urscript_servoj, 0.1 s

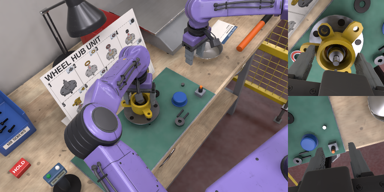R joints 119 39 60 89 -38 -97 64, 552 -207 159, 0 0 -100, 13 -99 0, 49. L joints 118 10 51 78 -31 -79 33, 551 44 99, 0 0 -100, -65 -76 0, 82. Torso joints 791. Base. Camera 40 319 888, 52 -30 -80, -57 -82 -7
servoj([2.0804, 0.6840, 1.0503, 1.5592, -0.6658, -1.6896, 1.1198]) # right
rq_move(122) # right
servoj([2.0513, 0.1758, 0.8907, 1.3695, -0.5437, -1.3777, 0.5792]) # left
rq_move(33) # left
set_torso([0.791])
set_base([0.000, 0.000, 0.0000])

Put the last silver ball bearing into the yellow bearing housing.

servoj([2.0766, 0.1814, 0.8987, 1.3704, -0.5171, -1.4078, 0.5834]) # left
set_base([0.000, 0.000, -0.0005])
